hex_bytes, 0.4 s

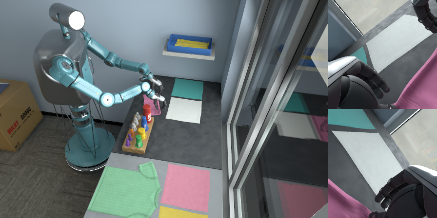R -5 1148 1251, 5 99 -13, 100 -5 2, 19, tips 15 30 125, 21 64 126, 4 64 126. L -32 1149 1434, 1 99 -13, -99 3 13, 23, tips 15 -28 125, 21 -66 126, 4 -65 125. Base. Camera 1193, 1 68 73, 100 -2 0

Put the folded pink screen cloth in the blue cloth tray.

80D7FB82480B7F9800CB98008008008008008008008008007DA7D0822808814811C22800800800800800800800800800800800800
